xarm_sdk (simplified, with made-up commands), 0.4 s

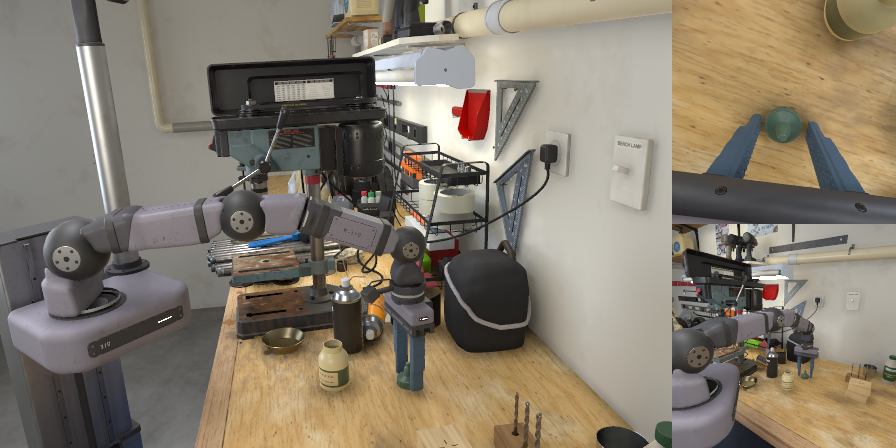R 488 406 918, 0 0 -100, -83 55 0, 58. Camera 981 -394 1497, -61 74 -27, 78 62 -5
arm.set_servo_cartesian([488.3, 406.1, 918.3, -180.0, -0.2, -123.6])
arm.set_gripper_position(387)

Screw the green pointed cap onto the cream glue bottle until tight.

arm.set_servo_cartesian([488.5, 406.4, 914.2, -180.0, 0.0, -123.6])
